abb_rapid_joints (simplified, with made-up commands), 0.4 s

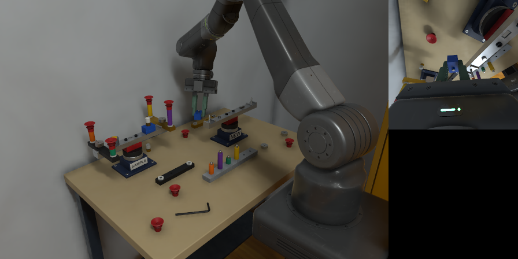R joints 13 54 65 15 75 -138, 599 -129 919, -16 30 -94, -87 -50 -1, 23. Torso joints 487. Base. Camera -165 622 1380, 65 -62 -44, -70 -72 -2
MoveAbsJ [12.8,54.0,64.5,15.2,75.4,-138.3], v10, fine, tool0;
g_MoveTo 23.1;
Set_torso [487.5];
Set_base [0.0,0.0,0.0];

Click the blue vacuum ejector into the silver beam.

MoveAbsJ [22.7,50.7,64.8,16.1,77.5,-133.5], v300, fine, tool0;
g_MoveTo 0.5;
Set_base [-0.2,0.0,0.0];
